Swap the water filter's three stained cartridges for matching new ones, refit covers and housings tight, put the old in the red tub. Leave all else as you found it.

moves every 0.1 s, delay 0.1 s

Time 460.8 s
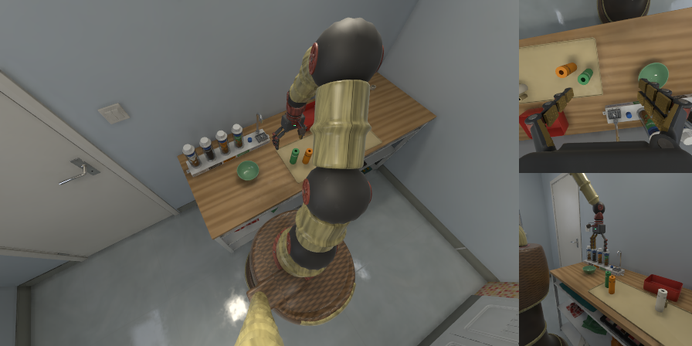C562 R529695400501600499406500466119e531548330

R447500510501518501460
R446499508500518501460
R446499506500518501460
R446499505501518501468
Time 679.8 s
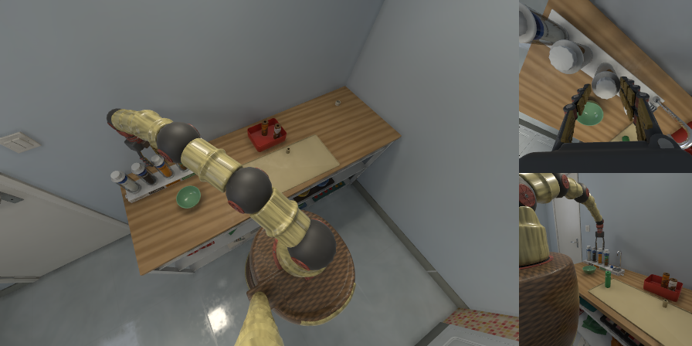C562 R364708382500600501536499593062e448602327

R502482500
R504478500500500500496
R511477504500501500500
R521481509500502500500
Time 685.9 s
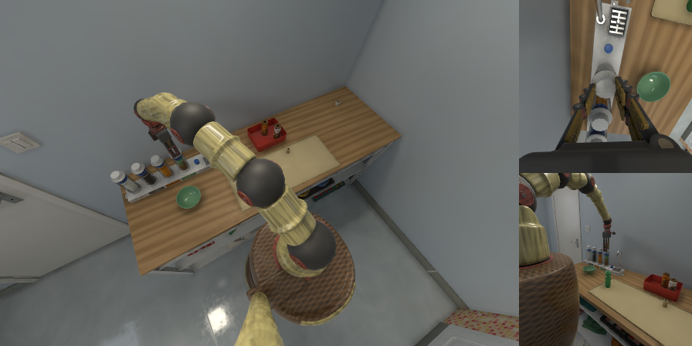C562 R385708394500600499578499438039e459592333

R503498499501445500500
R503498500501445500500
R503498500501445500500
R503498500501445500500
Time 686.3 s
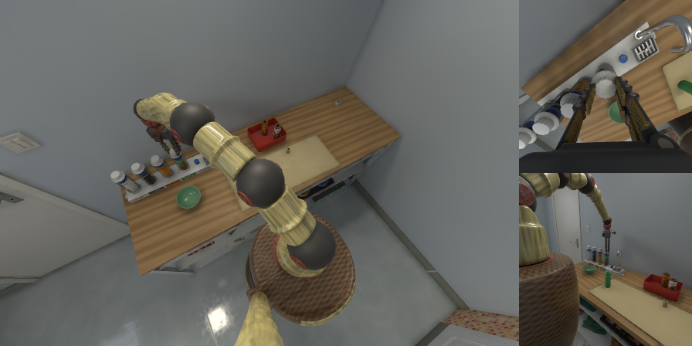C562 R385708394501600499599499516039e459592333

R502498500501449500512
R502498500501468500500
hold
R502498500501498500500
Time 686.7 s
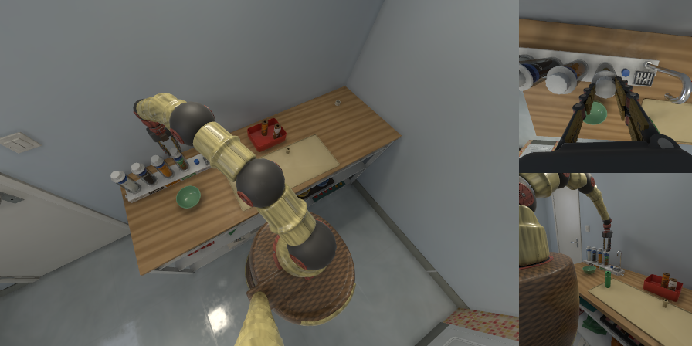C562 R385707394501600500579500561040e458592333

hold
hold
hold
hold
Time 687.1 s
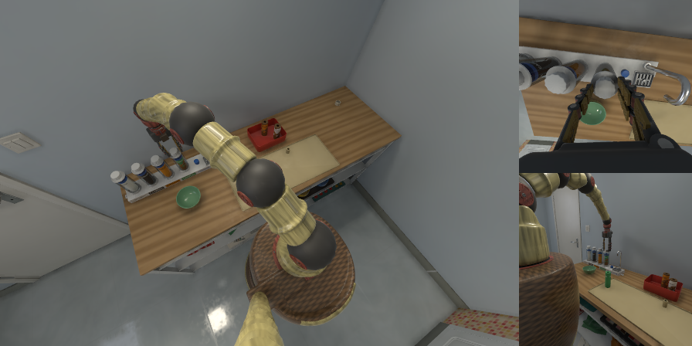C562 R385708394501600501579499561052e458591333

R502498499500504500500
R502498499500523501500
R502498499500544501500
R502498499499554500500
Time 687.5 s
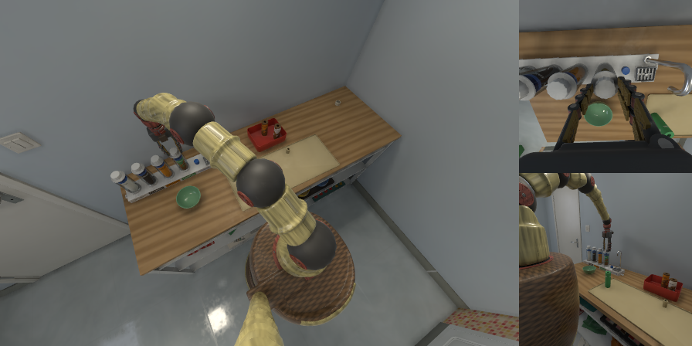C562 R385708394500600500595499531052e459591333

R501498499499555500500
R501498500500555500500
R502498500500555500500
R502498499500555500500
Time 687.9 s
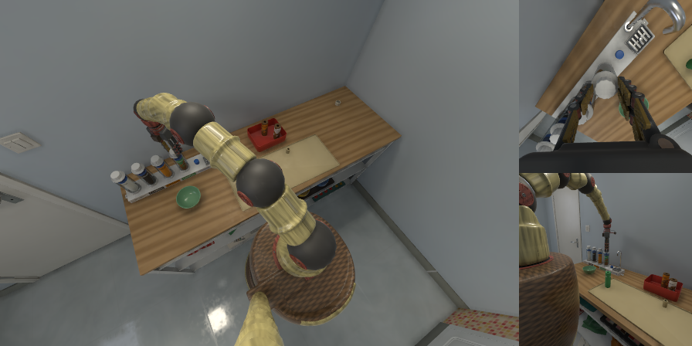C562 R385708394501600499587499451052e458592333

R502498499500555500500
R502498499500555500500
R502498499500556500500
R502498499500556500500
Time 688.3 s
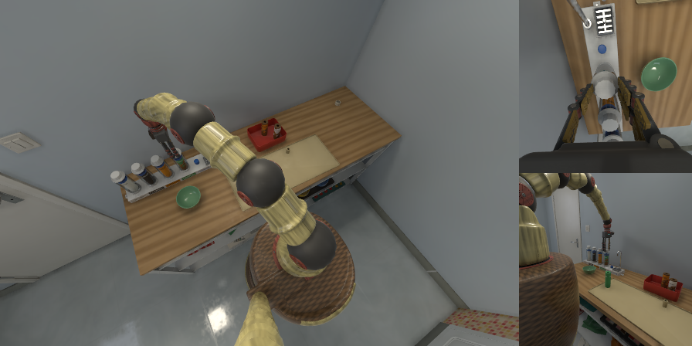C562 R385708394500600499521499402052e458592333

R502497500500555500500
R502497500500555501500
R501498499500555501500
R502498499500555500500
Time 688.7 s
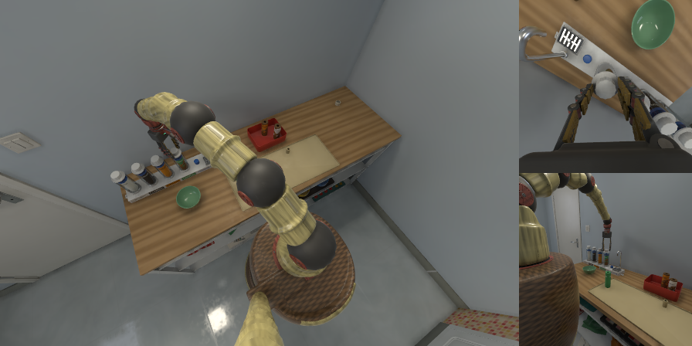C562 R385708394499600500442499419052e459591333

R502498499500555500500
R502498499500555500500
R502498499499555500500
R501497500500555501500
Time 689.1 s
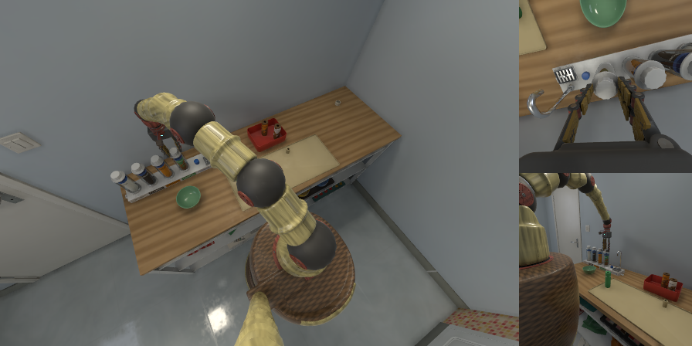C562 R385708394500600500401500488052e459591333

R502497500500555501500
R502498499500555500500
R502498499500555500500
R501498499500555500500
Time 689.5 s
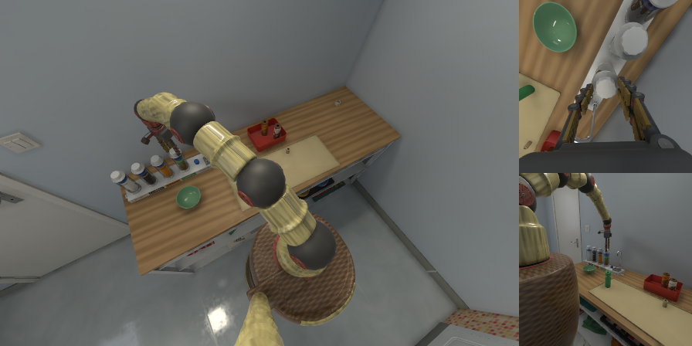C562 R385708394500600501425500566052e459591333

R502498499500555501500
R502498499500555501500
R502498499500556500500
R502498499500556500500
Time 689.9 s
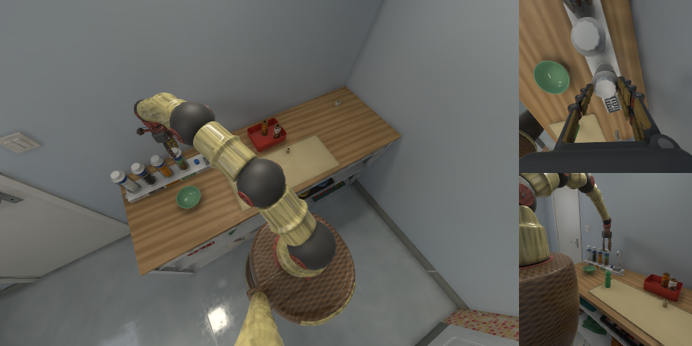C562 R385708394500600501499499600052e458591333

R501498499500551501500
R501498499500532501500
hold
hold
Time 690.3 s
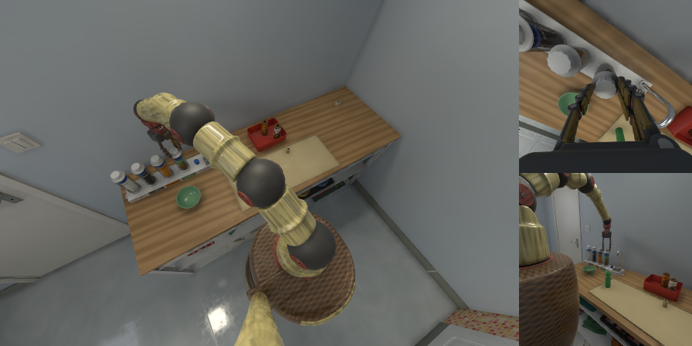C562 R385708394500600501546499589052e459591333

R502497500500500500476
hold
hold
hold
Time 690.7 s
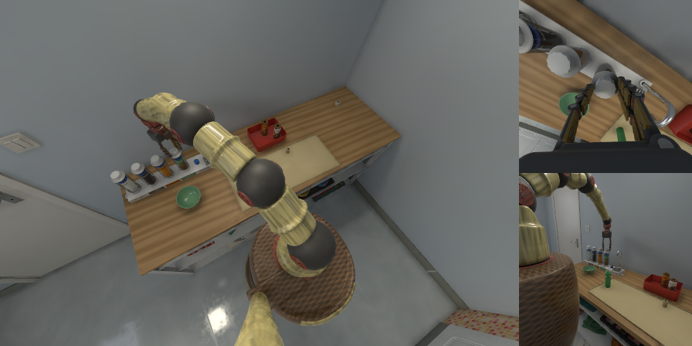C562 R385707394500600500547499588051e459591333

hold
R502498499
hold
hold
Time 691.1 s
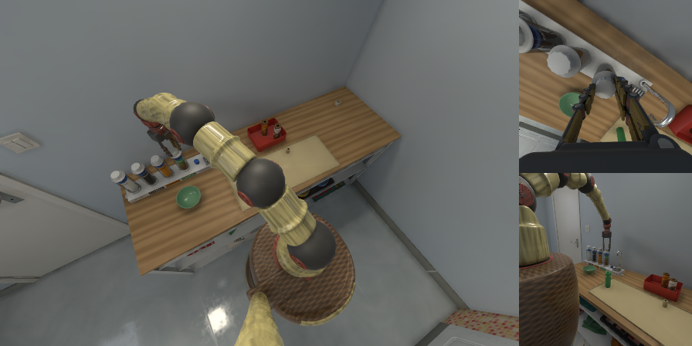C562 R385707394500600500547499589040e459591333

hold
hold
hold
hold
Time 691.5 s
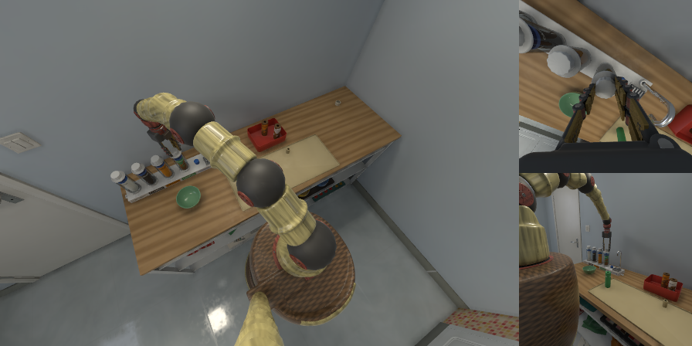C562 R385707394500600500547499588039e459591333

R502498499500476500500
R502498499500453500500
R502498499500445500500
R502498499500445500500
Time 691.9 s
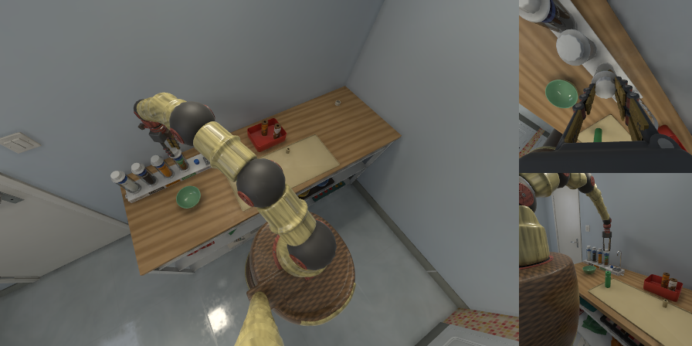C562 R385707394500600500493500600039e459591333

R502498499501445500500
R502498499501445500500
R502498499501445500500
R502498499501445500500
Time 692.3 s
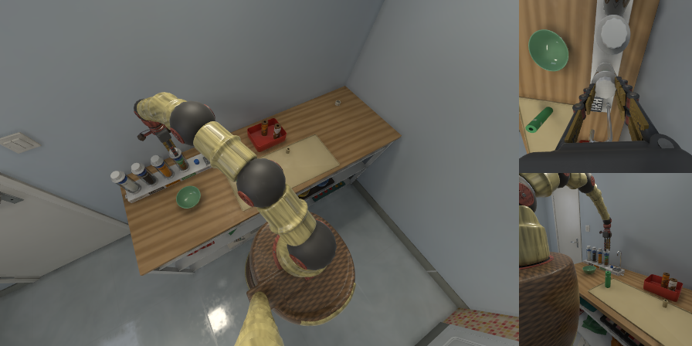C562 R385707394500600500421500562039e459591333

R502498499501445500500
R502498499501444500500
R502498499500444500500
R502498499500445500500
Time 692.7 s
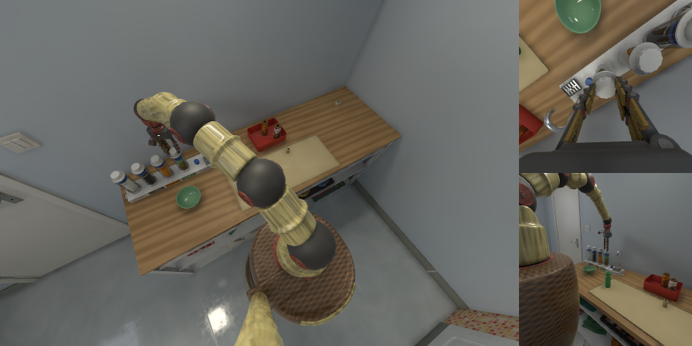C562 R385707394500600500401500483039e459591333

R502498499500445500500
R502498499500445500500
R502498499500445500500
R502498498500445500500
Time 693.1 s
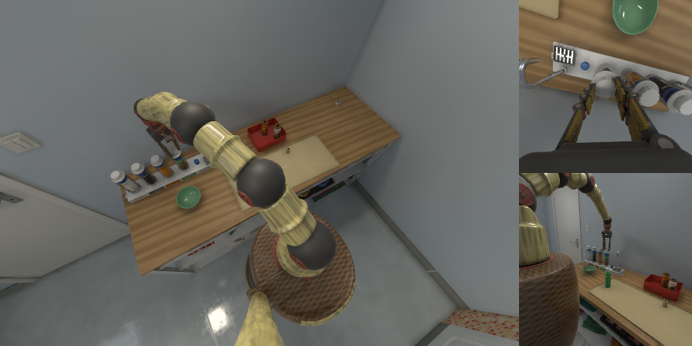C562 R385707394500600499446499416039e459591333

R502498499500445500500
R502498499500445500500
R503498499500444500500
R503498499501444500500
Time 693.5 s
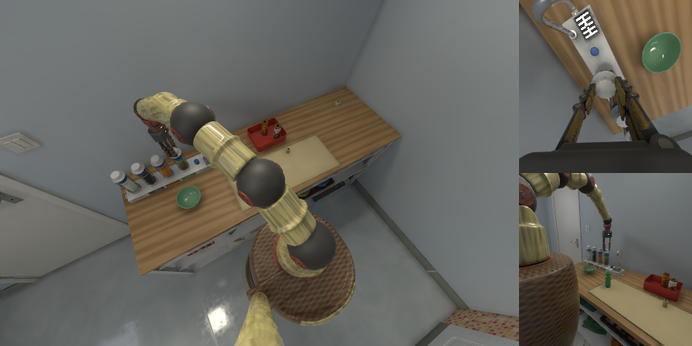C562 R385707394500600499527499404039e459591333

R503498499501445500500
R503498499501445500500
R503498499501445500500
R503498499501445500500
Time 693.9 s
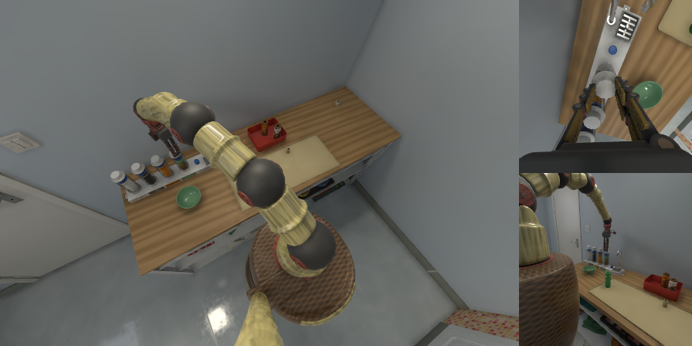C562 R385707394501600499589499455039e459591333

R502498499501445500500
R502498499501445500500
R502498499500444500500
R502498499500448500512
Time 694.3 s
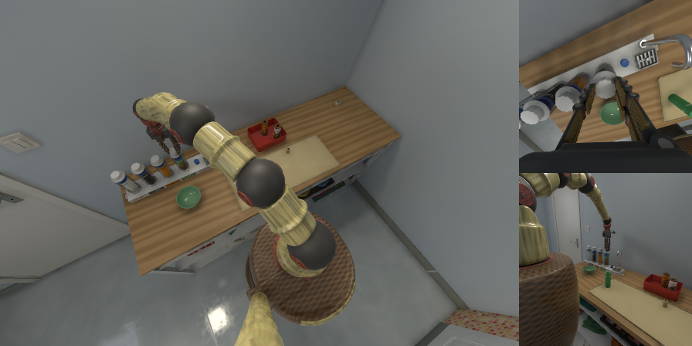C562 R385707394501600500593499536039e459591333

R502498499500468500500
R502498499500489500500
hold
hold
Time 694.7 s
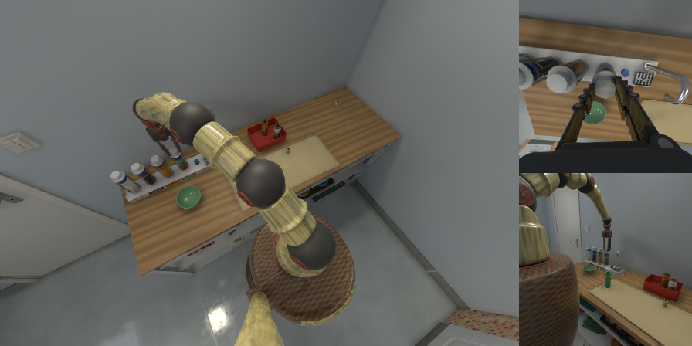C562 R385707394501600500579499561045e458591333

hold
R502498500500504501500
R502498500500523501500
R502498500500544500500
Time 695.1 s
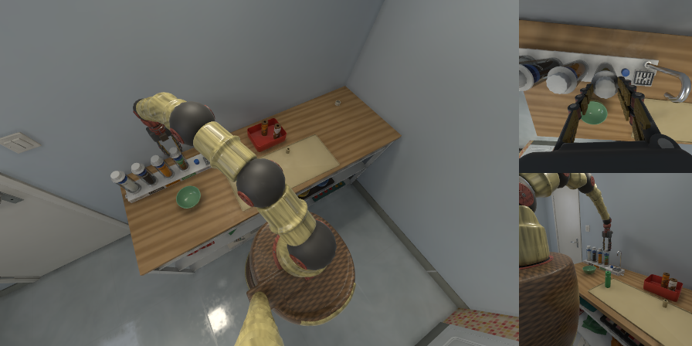C562 R385707394500600500587500549052e459591333

R501497499500553500500
R501498499500555500500
R502498499500555500500
R502498499500555500500
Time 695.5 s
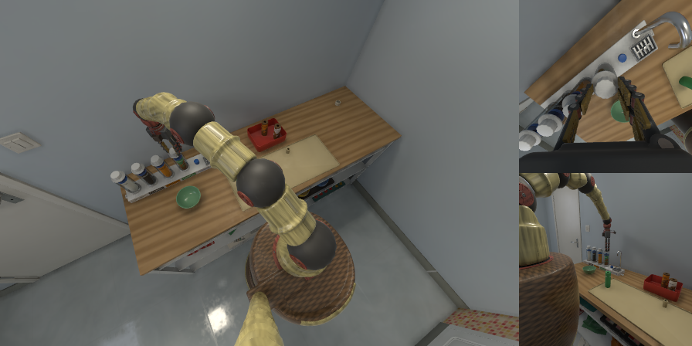C562 R385707394501600500595499470052e459591333

R502498499500556500500
R502498500500556500500
R502498500500555501500
R502498499500555501500
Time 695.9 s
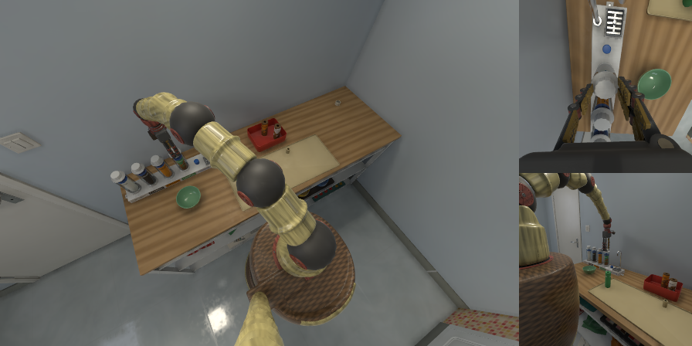C562 R385707394500600500541500409052e459591333

R502498499500555500500
R502497499500555500500
R501498499500555500500
R501498499499555500500
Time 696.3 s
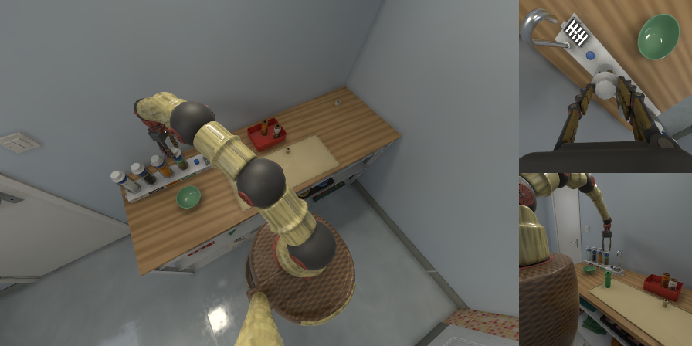C562 R385707394500600500460500408052e459591333

R502498500499555501500
R502497500500555501500
R503497499500555500500
R502498499500555500500
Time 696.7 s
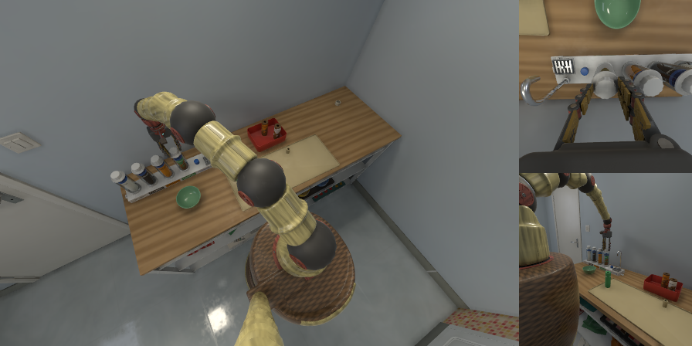C562 R385707394499600500405499468052e459591333

R502498499500555500500
R502498499500555500500
R501498499500555500500
R501498499500555501500
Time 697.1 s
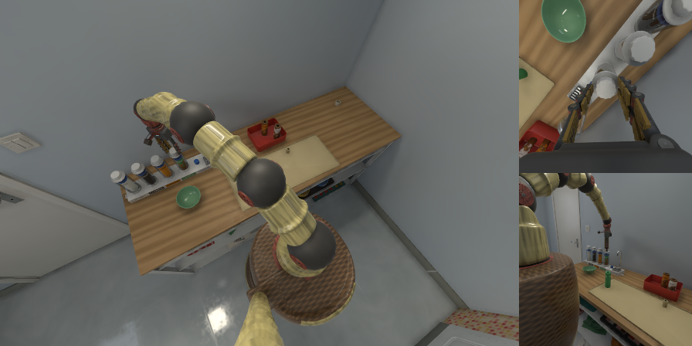C562 R385707394500600501413500549052e459591333

R502498499500555501500
R502498499500556501500
R502498499499556500500
R502498499499555500500
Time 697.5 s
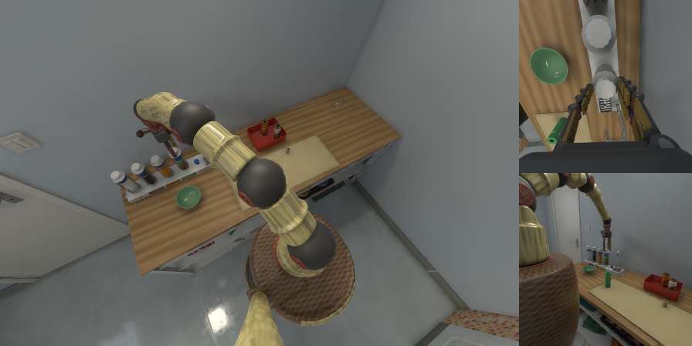C562 R385707394500600500478500598052e459591333

R502498500500555500500
R502498500501551500500
R501497499500532501500
R501497499500511501500
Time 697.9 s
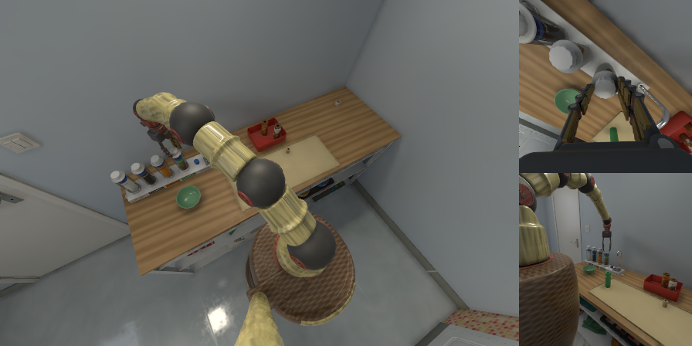C562 R385707394500600500545500589052e459591333

hold
R502499499500500500476
hold
hold
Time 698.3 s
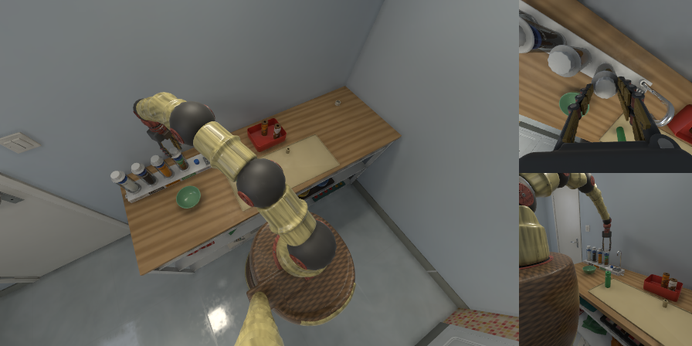C562 R385707394500600500547500588051e459591333

hold
hold
hold
hold
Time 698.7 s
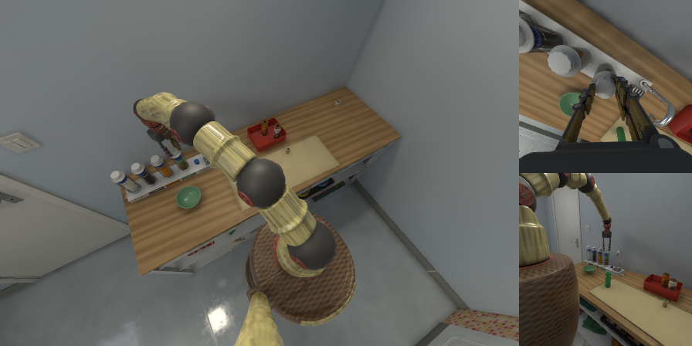C562 R385707394500600500546500589040e459591333

hold
hold
hold
hold
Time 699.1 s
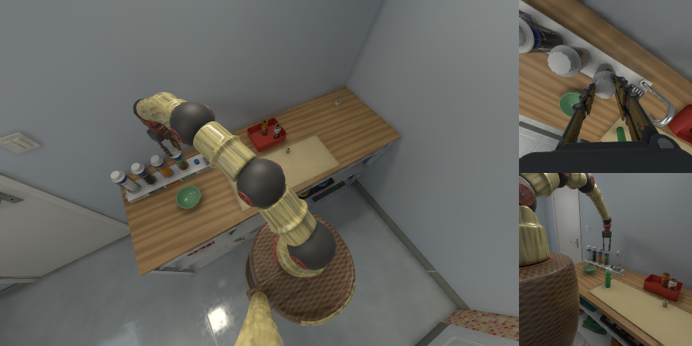C562 R385707394500600500547500589039e459591333

hold
R502497499500476500500
R502497499501453500500
R502497499501446500500
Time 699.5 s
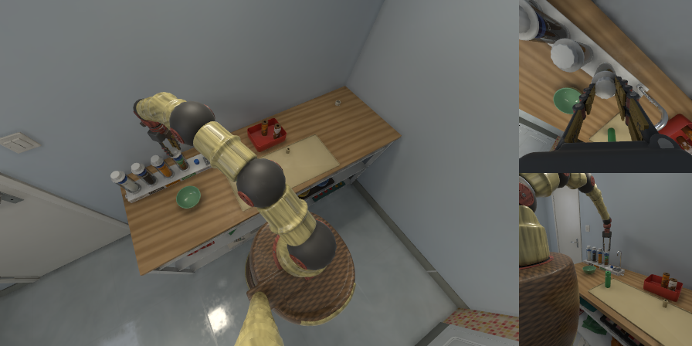C562 R385707394500600500514500599039e459591333

R502497499501445500500
R502497499501445500500
R502497499501445500500
R502497499501444500500
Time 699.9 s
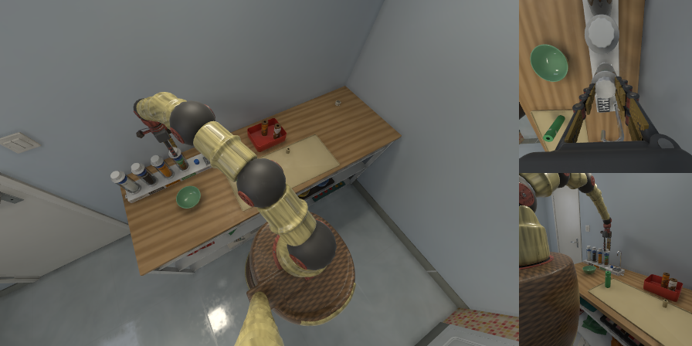C562 R385707394500600500436500577039e459591333

R502497499501444500500
R502497499501445500500
R502497499501445501500
R502497498500445501500
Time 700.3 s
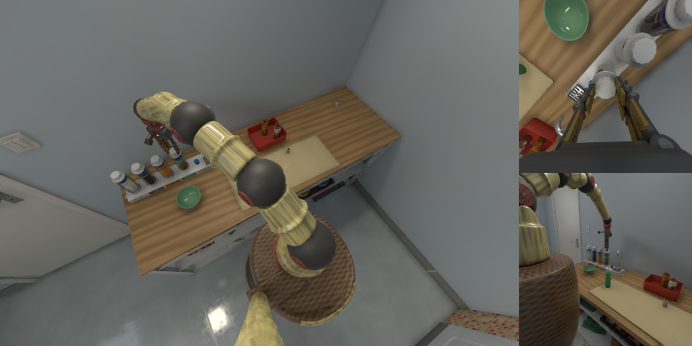C562 R385707394500600500400500504039e459591333

R502497498500445501500
R502497498500445500500
R502497498500445500500
R502497498500444500500
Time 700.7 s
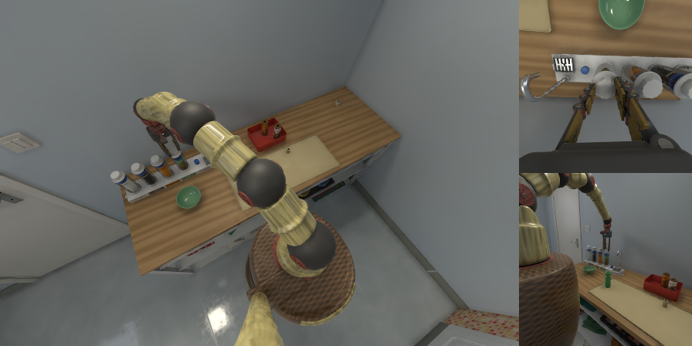C562 R385707394500600500430500429039e459591332

R502497498500444500500
R503497499500445500500
R503497499500445500500
R503497499500445500500
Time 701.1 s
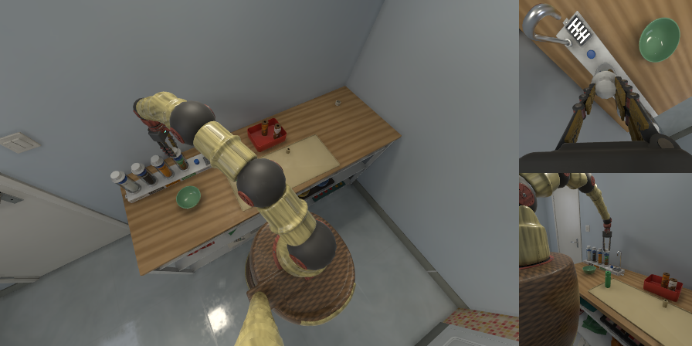C562 R385707394500600499506499400039e459591333

R503497499500445500500
R503497499500445500500
R503497499500445500500
R503497499500444500500
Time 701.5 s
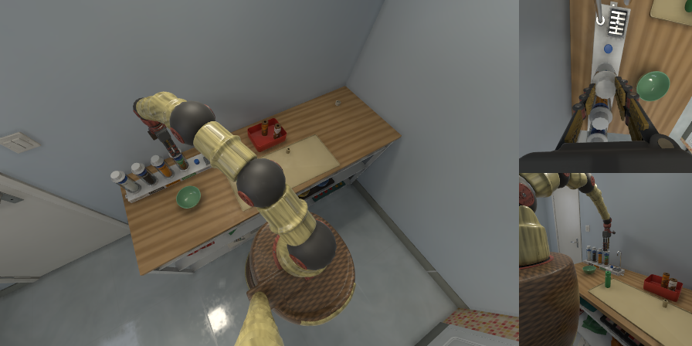C562 R385706394500600499578499437039e459591333

R503497499501444500500
R503497499501445500500
R502497499501445500500
R502497499500445500500
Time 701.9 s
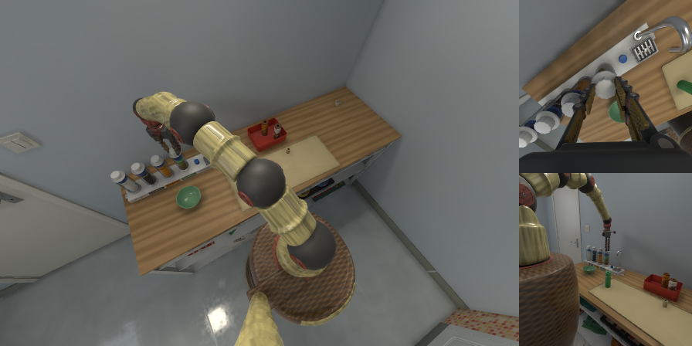C562 R385706394501600500599499516039e459591333

R502497499500449500512
R502497499501468500500
R502497499500488500500
R502497500500498500500
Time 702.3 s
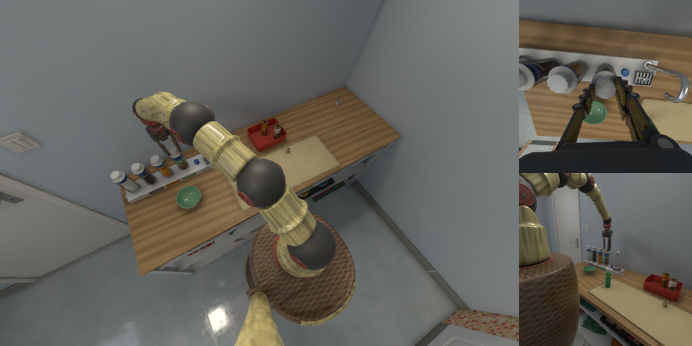C562 R385706394501600500579499561045e459591333

R502499500
hold
R502498499500504500500
R502497499500522500500
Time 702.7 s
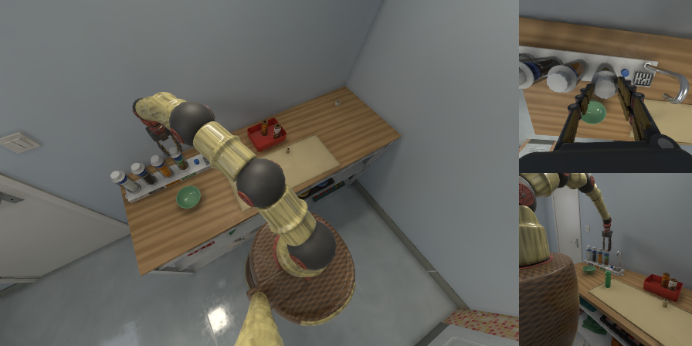C562 R385706394501600500580499560051e459591333

R502497499500541501500
R502498500500550501500
R502498500500552500500
R501498499500552500500
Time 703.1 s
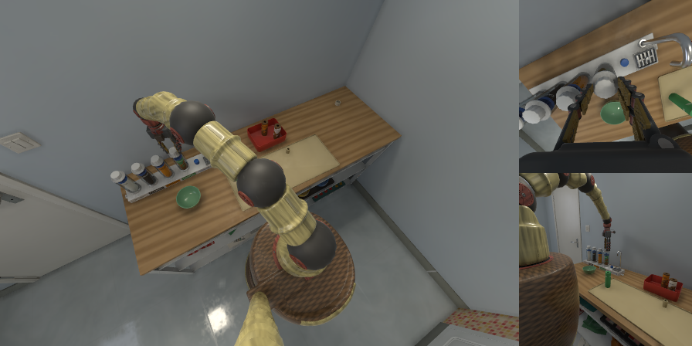C562 R385706394501600500600499495051e459591333

R501498499500551500500
R502498499500551500500
R502498499500548500500
R502498499500530500500
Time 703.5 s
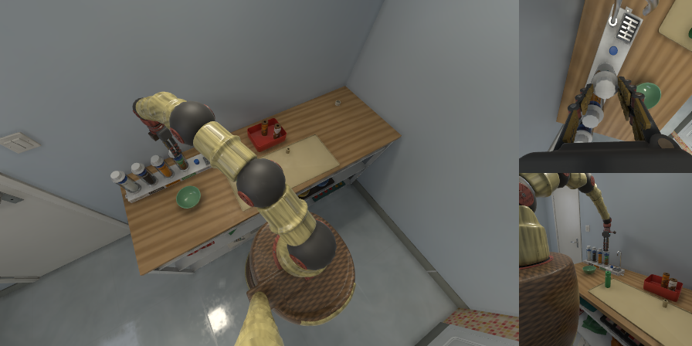C562 R385706394501600500569499427051e459591333

hold
R502498500500501500500
R502498500500500500476
hold
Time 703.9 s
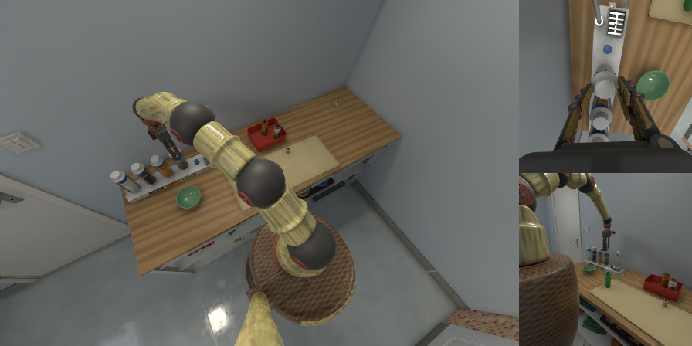C562 R385706394501600500562499421051e459591333

hold
hold
hold
hold
hold
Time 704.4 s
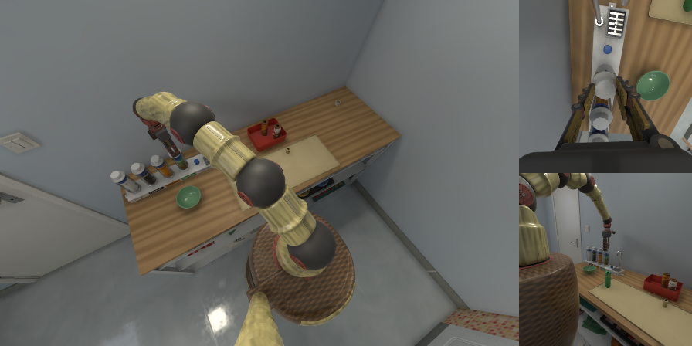C562 R385706394501600500562499421040e459591333

R502498498
hold
hold
R502498498500497501500
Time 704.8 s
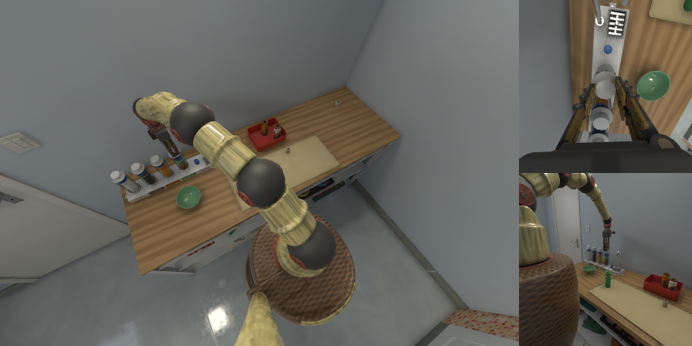C562 R385706394501600500562499421040e459591333

R502498498500479500500
R502498498500459500500
R502498498500449500500
R502498498500447500500
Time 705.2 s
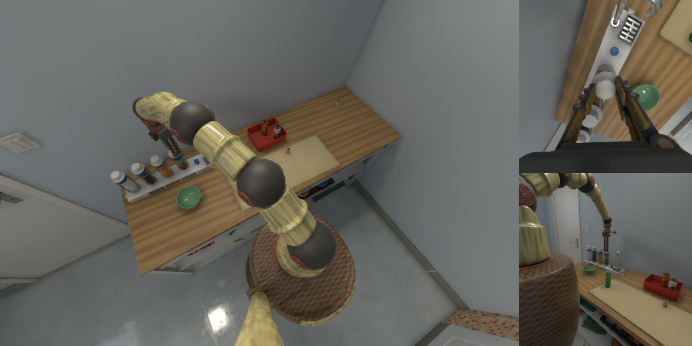C562 R385706394501600500592499461040e459591333

R502498498500448500500
R502498498500448500500
R503498498500448500500
R503497498500451500500
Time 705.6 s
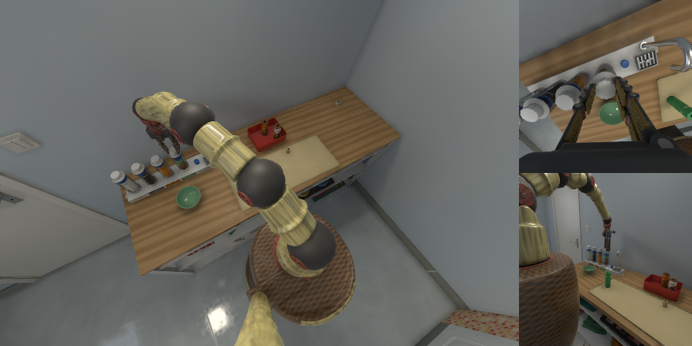C562 R385706394501600500593499537040e459591332

R503496498500469500500
R502495499500489500500
R502494500
R501494500
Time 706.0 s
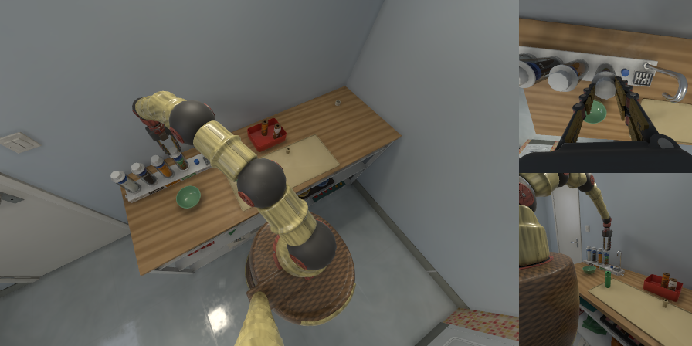C562 R385705394501600500579499561039e459590333

R501495500
hold
R502497499
hold
R502496499
R502493499
